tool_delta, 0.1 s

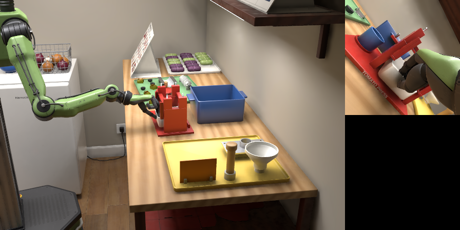R -77 702 1588, 57 80 -20, 80 -49 33, 0, tips 15 39 124, 24 54 125, 6 52 126, -10 43 56. Base. Camera 763, 0 40 91, 100 1 0

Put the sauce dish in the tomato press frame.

R502502503504496497500t499512496i499495498m499491496r500500500 B500500500
